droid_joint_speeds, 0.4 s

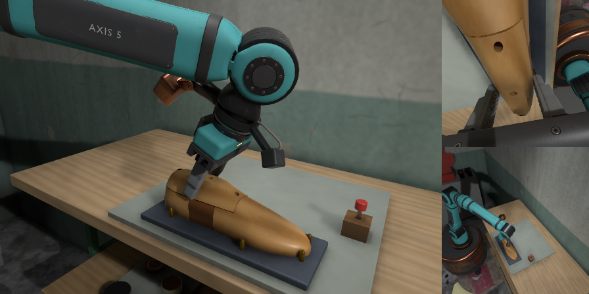R joints 16 14 89 13 100 -152, 698 -130 927, -30 32 -90, -71 -71 -1, 48. Base. Camera 616 -585 1156, 23 92 -33, 97 -23 3

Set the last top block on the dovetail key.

[0.00, 0.00, 0.00, 0.00, 0.00, 0.00, 0.39, 0.000, 0.000, 0.000]
